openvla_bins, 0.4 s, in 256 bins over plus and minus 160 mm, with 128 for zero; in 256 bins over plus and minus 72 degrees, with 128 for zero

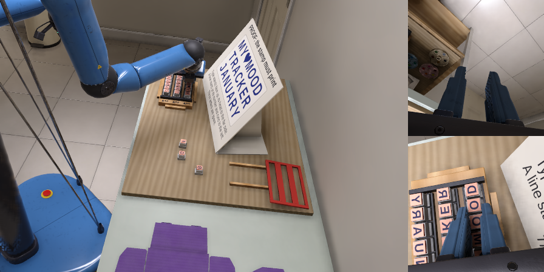R -53 -213 1389, -8 22 97, 99 12 6, 17. L -460 -291 1351, 10 64 76, -53 -61 59, 28. Base. Camera 839, 12 -73 -67

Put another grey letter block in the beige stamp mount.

128 129 129 128 128 128 75 128 128 128 128 128 128 75 128 128 128
